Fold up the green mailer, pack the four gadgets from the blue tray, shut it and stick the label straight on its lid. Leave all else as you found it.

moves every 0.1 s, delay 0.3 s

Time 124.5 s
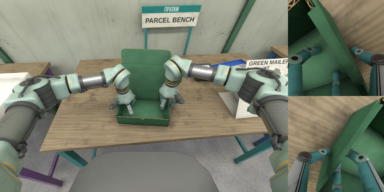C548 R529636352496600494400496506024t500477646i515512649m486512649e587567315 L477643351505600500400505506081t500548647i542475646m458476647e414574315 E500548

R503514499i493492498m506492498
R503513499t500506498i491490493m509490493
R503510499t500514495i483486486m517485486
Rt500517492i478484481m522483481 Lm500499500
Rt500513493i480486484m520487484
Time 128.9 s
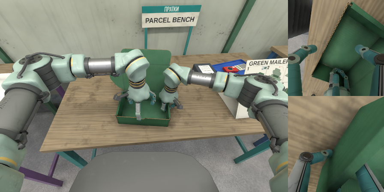C548 R529643353497600501400497507003t500483644i506503645m495503645e588571313 L497618335506600501421505561101t500558647i550471647m449470647e423557320 E500548

L527500495501514499500
hold
hold
hold
hold
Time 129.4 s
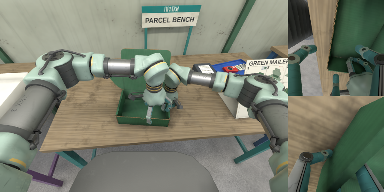C548 R529643353497600501400497507003t500483644i506503645m495503645e588571313 L512619331507600501441504581101t500558647i550471647m449470647e438556322 E500548

L501504499500499500500
L502509499
L503514498
L502515498
L500514498
L497513499
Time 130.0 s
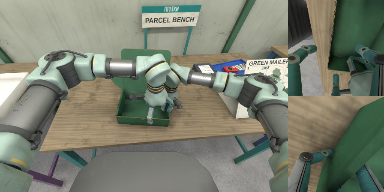C548 R529643353497600501400497507003t500483644i506503645m495503645e588571313 L513619330507600501442504581101t500558647i550471647m449470647e439557322 E500548

L495511499
L494513499
L493514499m504503501
L493516499499499502500m506504501
L494515499m508505502
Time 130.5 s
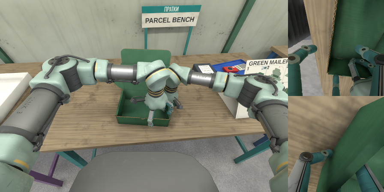C548 R529643353497600501400497507003t500483644i506503645m495503645e588571313 L513624330508600501442504581103t500558647i550471647m447469646e439560322 E500548

Lm510507502
Lm512509503
Lm514511504
Lm516512504
Lm517513504
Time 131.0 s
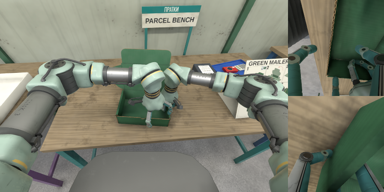C548 R529643353497600501400497507003t500483644i505503645m495503645e588571314 L512626331512599502442505581107t500558647i550471647m442465644e436563322 E500548

Lm518514504
L497512498m519515504
Rt500508497i484491490m516491490 L496513498m521516503
R502506498t500507497i485492490m514492490 L495516498m522517503
R503507498i486492491m513492491 L493520498m523518502
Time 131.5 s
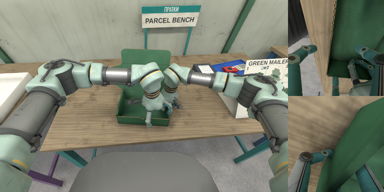C548 R529643353497600501400497507003t500483644i505503645m495503645e588571314 L512626331513599502442506581106t500558647i550471647m443465645e435563322 E500548

Rt500506498i487493492m513492492 L492523498m524518502
L490526497m525519502
Ri488493492m512493492 L490528498m527520502
Ri488493493m512493493 L490529498m530521501
Rt500505498 Lm532523501
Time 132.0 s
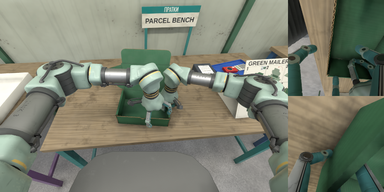C548 R529643354497600501400497507003t500483644i505503645m495503645e588571314 L512626331515599503443506582106t500558647i550471647m443466645e434564322 E500548

Ri489493493 Lm535525501
Lm538527501
L494525498m540528500
Lm541529499
Lm542529499
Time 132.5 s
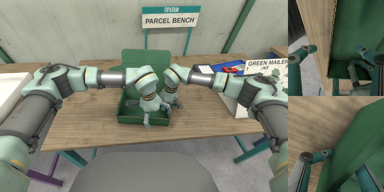C548 R530643354497600501400497507003t500483644i505503645m495503645e588572315 L511628332519598504443508582109t500558647i550471647m438464644e431566322 E500548

Lm542530498
Lm543530498
Lm543530497
Lm543531497
R503508499 L493526497m543531496
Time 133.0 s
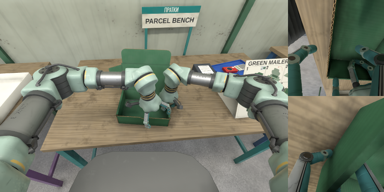C548 R529643354497600501400497507003t500483644i505503645m495503645e588572315 L511628332520598504444508582109t500558647i550471647m439464644e430567322 E500548

R504509499 L492528497m543531496
L491530497
L489531497m543531496
L489532497m544531496
Rm511493493
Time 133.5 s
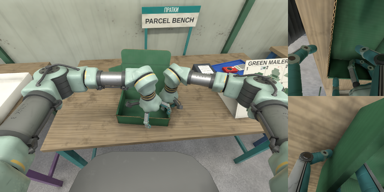C548 R529643354497600501400497507003t500483644i505503645m495503645e588572315 L511628332520598504444508582108t500558647i550471647m440465644e430567322 E500548

hold
Lm547533497
hold
hold
hold
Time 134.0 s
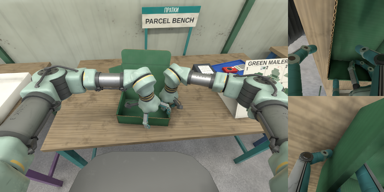C548 R530643354497600501400497507003t500483644i505503645m495503645e588572315 L510629332521598504444509582111t500558647i550471647m436463642e429568322 E500548

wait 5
L496521498
L500514498
R503507499 L504507499
R503504499 L506501499m546533497
R502502499 L506496499
R502500499 L505493499
R501498499 L502490499m536526494
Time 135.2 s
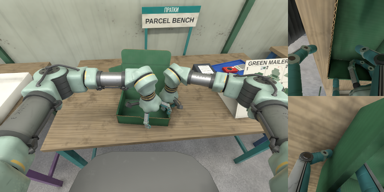C548 R529643354497600501400497507003t500483644i505503645m495503645e588572315 L511628332519598503444508582108t500558647i550471647m440465643e431567322 E500548

R501496498500499500500 L503484499m509505499
R505495497 L501474498m479484505
R511495496 L494471497500499502500m473480505
R520496496 L476473493499492501500m479485502
R526498497 L457477488498483500500m489492500
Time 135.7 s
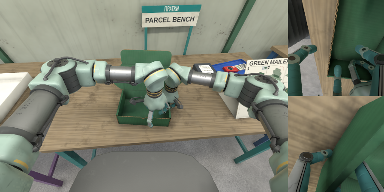C548 R530643352497600500400497507004t500482645i506503645m495503645e588571313 L513625330509600500441505581077t500559647i550471647m478493641e438560321 E500548

R529499497 L438481483496474500500
R529499497 L427483479496468499500
R525498497 L420483477495465500500
R520498498 L418483475495463500500
L417482475494463500500
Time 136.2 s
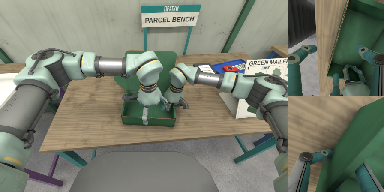C548 R536642352496600500400496506004t500482645i506503646m495503646e594570310 L503615327507600500431505572100t500558647i550471647m450472647e429555321 E500548

R506499499 L417482475494463500500
L417482475494463501500
L422484476494465501500
L443488481496474501500
L467492488
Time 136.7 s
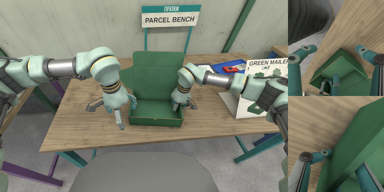C548 R544642351496600500400496506004t500482645i506503646m495503646e600569307 L473609319509600497406509532100t500558647i550471647m450472647e399555310 E500548

hold
hold
R501499499
hold
hold
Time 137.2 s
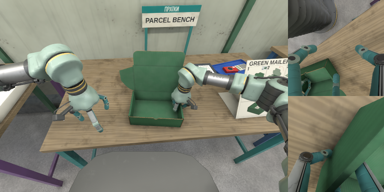C548 R545642351497600500400497506004t500482645i506503646m495503646e600569307 L453605313510599495400510500100t500558647i550471647m450472647e381554296 E500548

hold
R501498498
hold
L501499499
hold
hold
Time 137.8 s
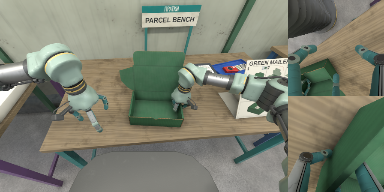C548 R544642351497600500400497506004t500482645i506503646m495503646e600569307 L452605313509599495400509500100t500558647i550471647m450472647e380554296 E500548

Rt500503499i494497497m506497497
Rt500501500i499500500m501500500
Rt500499500i501501500m499501500
Rt500497499i502501499m498501499
Rt500496499i503501499m497501499
Rt500491501i510506500m490506500
Rt500483502i520511501m480512501
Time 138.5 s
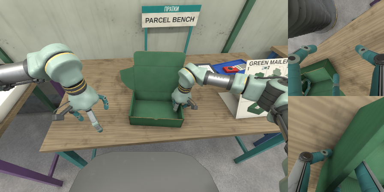C548 R545642351497600500400497506007t500481645i507504647m493504647e600569307 L452605313509599495400509500100t500558647i550471647m450472647e380554296 E500548

Rt500477502i525515501m475515501
Rt500474501i526515501m473515501
Rt500473500i526515500m474515500
Rt500484500
Rt500495499m489507499
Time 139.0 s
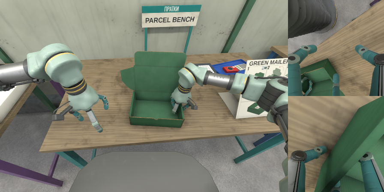C548 R545642351497600500400497506038t500466646i520512646m480512646e600569307 L452605313509599495400509500100t500558647i550471647m450472647e380554296 E500548

Rt500503499m495503499
Rm498501500
R500498498t500502500
R500496495
R499495493m500499500
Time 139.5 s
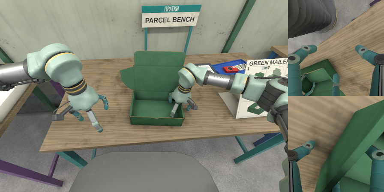C548 R545642351497600500400497506101t500439647i550529647m450529647e600569307 L452605313509599495400509500100t500558647i550471647m450472647e380554296 E500548

R499494492
R499495493
R499496495
R499494496500501498500
R498488495499501494500
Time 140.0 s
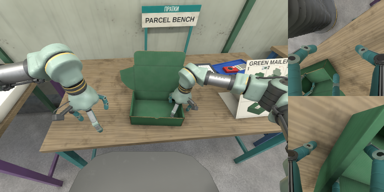C548 R544641349497600500400497506100t500442646i550529647m449529647e601569307 L452605313509599495400509500100t500558647i550471647m450472647e380554296 E500548

R496483493499501490500
R494478492499500488500
R494476491499500489500
R495473492
R497469491500501498500
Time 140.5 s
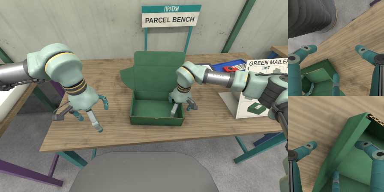C548 R544638348501600500400501507100t500442646i550529647m449529647e600566308 L452605313509599495400509500100t500558647i550471647m450472647e380554296 E500548

R499464491500501503500
R500459491501500507500
R500457490501500509500
R502458481500496509500
R506464465499489508500
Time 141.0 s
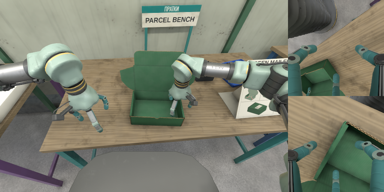C548 R542628345509600499401509507100t500442646i550529647m449529647e597559311 L453605313509599495400509500100t500558647i550471647m450472647e381554296 E500548

R509468449498481507500
R511472438497476506500
R512473435498474506500e535487472
R513474434498474506500e533486471
R511479444498478506500
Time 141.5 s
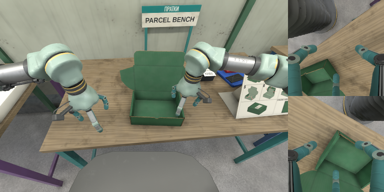C548 R543614336499600499400499499100t500442646i550529647m449529647e607553305 L453605313509599495400509500100t500558647i550471647m450472647e380554296 E500548

R507485462
hold
hold
hold
R500499499
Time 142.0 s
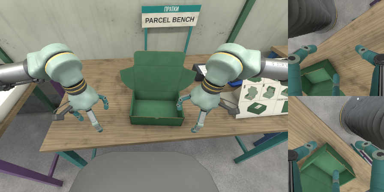C548 R547605314492600496406491469100t500442646i550529647m449529647e618548295 L452604313509599495400509500100t500558647i550471647m450472647e380554296 E500548

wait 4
R500500499
hold
hold
R500499499 B499499502
B497494508
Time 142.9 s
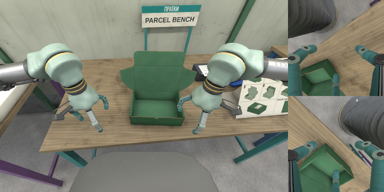C548 R547604313491599495406490467100t500442646i550529647m449529647e619548294 L452604313509599495400509500100t500558647i550471647m450472647e380554296 E500548

B494487517
B491479526
B488472535
B486464544
B483458552
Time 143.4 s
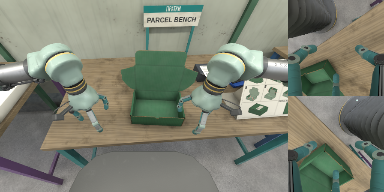C548 R548604312491599495406490467100t500442646i550529647m449529647e620548293 L453605313510599495400510500100t500558647i550471647m450472647e381554295 E500548

B481452559
B479447566
R501499499 B478442573
B476437578
B475434582
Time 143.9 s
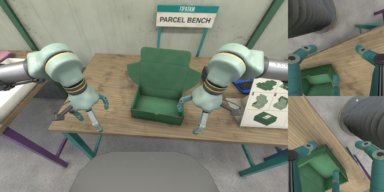C548 R547604313491599495406490467100t500442646i550529647m449529647e620548294 L453604313509599495400509500100t500558647i550471647m450472647e381554296 E500548

B475431585
B474429588
B474427589
B473427590
B474428589
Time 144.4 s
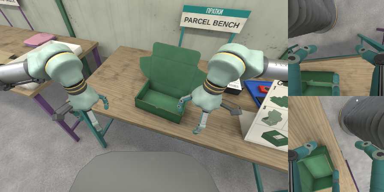C548 R548604313491599495406490467100t500442646i550529647m449529647e621548296 L453604313510599495400510500100t500558647i550471647m450472647e382554291 E500548

B474429588
B475431585
B475434582
B477438577
B478442572
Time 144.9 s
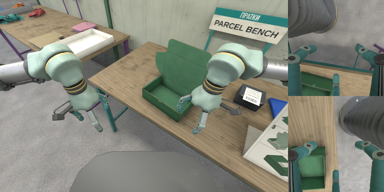C548 R547604313491599495406490467100t500442646i550529647m449529647e619548295 L452604313509599495400509500100t500558647i550471647m450472647e380554297 E500548

B480447566
B481453559
B483459551
B486466543
B489472535
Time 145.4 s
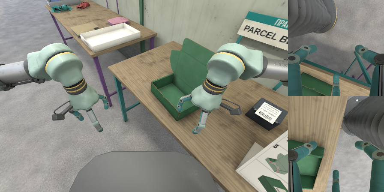C548 R547605313491599495406490467100t500442646i550529647m449529647e620548296 L452604314509599495400509500100t500558647i550471647m450472647e381554293 E500548

B491480525
B494487516
hold
hold
hold
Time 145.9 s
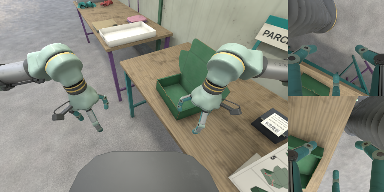C548 R547605313491599495406490467100t500442646i550529647m449529647e618548295 L452604313509599495400509500100t500558647i550471647m450472647e380554296 E500548

hold
hold
hold
hold
hold
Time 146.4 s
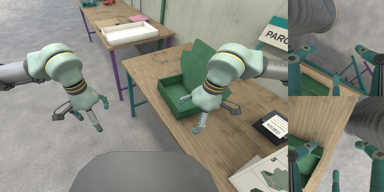C548 R547605313491599495406490467100t500442646i550529647m449529647e620548294 L453605313509599495400509500100t500558647i550471647m450472647e381554296 E500548

hold
R526501499501498499500
R553502498502496498500
R578503498502494497500
R587504498502494496500
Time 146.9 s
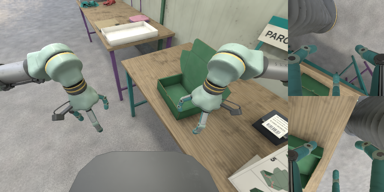C548 R547605313491599495406490467100t500442646i550529647m449529647e619548294 L452604313509599495400509500100t500558647i550471647m450472647e380554296 E500548

R590504499502494496500
R589503500502495496500
R589503501502495497500
R589502501501495497500
R589502500501495497500
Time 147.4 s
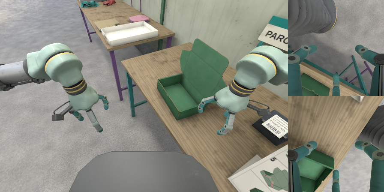C548 R569606313494600496408493461100t500442646i550529647m449529647e633548275 L452604313509599495400509500100t500558647i550471647m450472647e380554296 E500548

R587502497501496497500
R583502495501496498500
R578501493501497498500
R574500490501497498500
R572500486500497498500
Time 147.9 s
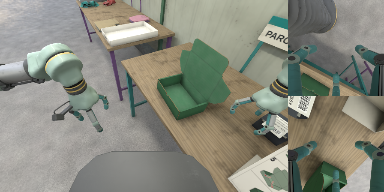C548 R603607314497600498410497456100t500442646i550529647m449529647e642549253 L452604313509599495400509500100t500558647i550471647m450472647e380554296 E500548

R575500480500496499500
R578501474500496499500
R579501465501495499500
R578501458501495499500
R575501450501495499500e500507467 Le501500500
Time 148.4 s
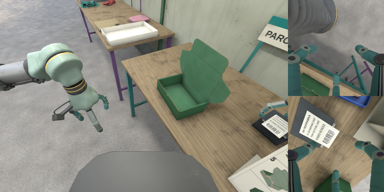C548 R636608310499600499413499452100t500442646i550529647m449529647e644551241 L452604313509599495400509500100t500558647i550471647m450472647e380554296 E500548

R571502445500495499500e499507470
R567504440500495499500e498508470
R563506438500494499500e498506472
R561509435500494499500e497506474
R558513433500494499500
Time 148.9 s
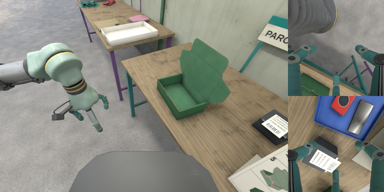C548 R663609297499600499415499447100t500442646i550529647m449529647e644553228 L452604313509599495400509500100t500558647i550471647m450472647e380554296 E500548

R555518431500494500500
R551524430500494500500
R545534433500495499500
R538541440501496499500
R526533457
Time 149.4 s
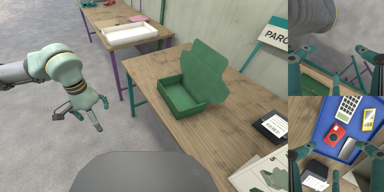C548 R689614271500600500420499440100t500442646i550529647m449529647e643555218 L452605313509599495400509500100t500558647i550471647m450472647e380554296 E500548

R515520475
R505506490500499499500
hold
R499498499
hold
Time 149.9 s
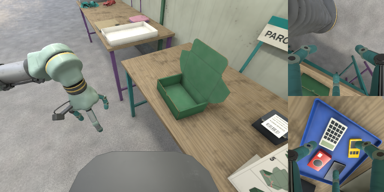C548 R703627251499600500423500436100t500442646i550529647m449529647e642558216 L452604314509599495400509500100t500558647i550471647m450472647e379554297 E500548

hold
hold
hold
Re501494503
hold
Re501486504
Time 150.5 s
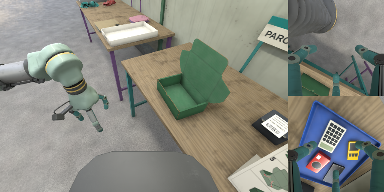C548 R703627250500600500423500436100t500442646i550529647m449529647e643558216 L452605314509599495400509500100t500558647i550471647m450472647e380554296 E500548

hold
Re502486505
Re502487506
Re501486507 Le501500502
Re501487508
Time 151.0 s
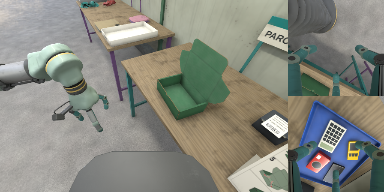C548 R703628250500600500424500436100t500442646i550529647m449529647e643555216 L452605314509599495400509500100t500558647i550471647m450472647e380554296 E500548

Re501488508 Le501499502
Re500489508
R499499499e501490509
Re501490510
hold
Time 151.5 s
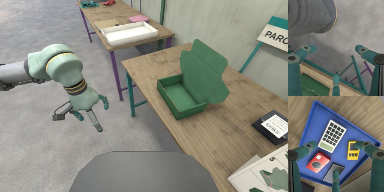C548 R703628250500600500423500436100t500442646i550529647m449529647e643550218 L452605314509599495400509500100t500558647i550471647m450472647e380554296 E500548

Re500489510
hold
Re499490509
Re500492510
hold
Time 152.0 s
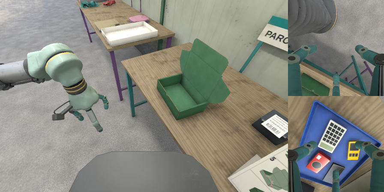C548 R703628250500600500423500436100t500442646i550529647m449529647e643546221 L452605314509599495400509500100t500558647i550471647m450472647e380554296 E500548

Re500494509
hold
hold
hold
hold
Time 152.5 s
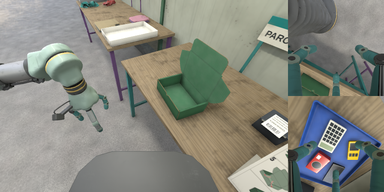C548 R703627250500600500423500436100t500442646i550529647m449529647e643542224 L452605314509599495400509500100t500558647i550471647m450472647e380554296 E500548

hold
Rt500493500i495497500m506497500
Rt500492500i487492500m514492500
Rt500492500i487493500m513493500
Rt500494500i488493500m512494500
Rt500495500i490494500m511494500
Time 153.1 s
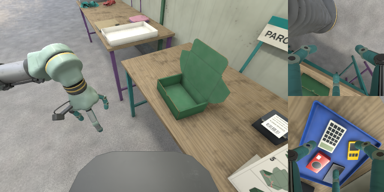C548 R703628250500600500423500436100t500440646i549528647m450528647e643541225 L452605314509599495400509500100t500558647i550471647m450472647e380554296 E500548

Ri490494500m510494500
Ri492495500m508495500
hold
hold
hold
